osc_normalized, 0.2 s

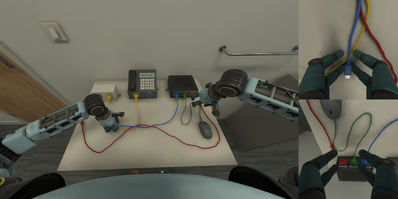R 426 -280 140, 34 -4 -94, 1 100 -4, 44, tips 19 -30 131, 19 30 131, -19 30 131, -19 -30 131. L 360 194 17, 1 -7 -100, -100 -9 0, 20, tips 19 18 131, 19 -18 131, -19 -13 130, -19 12 131. Base. Head -2 53. Camera 127 -3 571, 60 -2 -80, -3 -100 0

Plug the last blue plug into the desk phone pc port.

[0.000, 0.000, 0.000, 0.000, 0.000, 0.000, 0.22, 0.000, 0.000, 0.000, 0.000, 0.000, 0.000, 0.000, 0.000, 0.000, 0.000, 0.000, 0.000, 0.017, -0.033, 0.171, 0.013, -0.013, -0.042, 0.64, 0.000, 0.000, 0.000, 0.000, 0.000, 0.000, 0.000, 0.000, 0.000, 0.000, 0.000, 0.000, 0.000, 0.000, 0.000, 0.000, 0.000]
